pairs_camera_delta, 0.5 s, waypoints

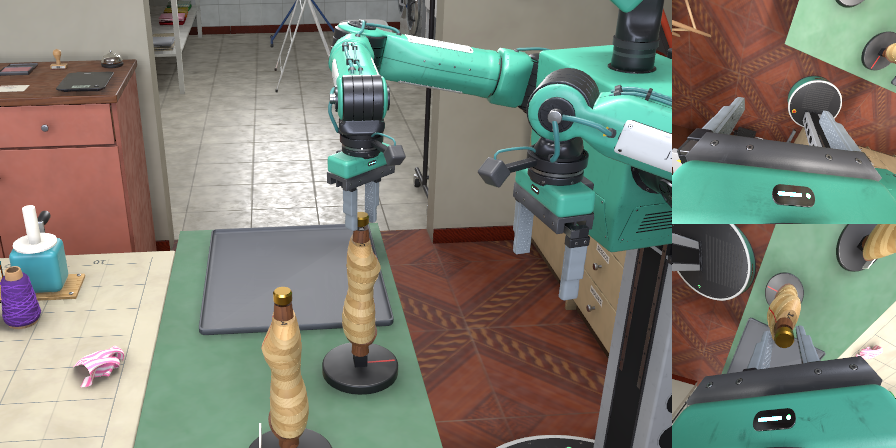R 42 -10 1345, 1 90 44, -73 31 -61, 35. L 260 52 1003, 1 90 44, -26 -42 87, 110. Base. Camera 1714, -1 -90 -44

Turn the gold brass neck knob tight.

R: position x=+0 y=+1 z=+0 rotation rx=-0.6 ry=-56.5 rz=-27.7 | L: position x=+0 y=+0 z=+0 | base forward=+0 left=+0 turn_left=+0.0
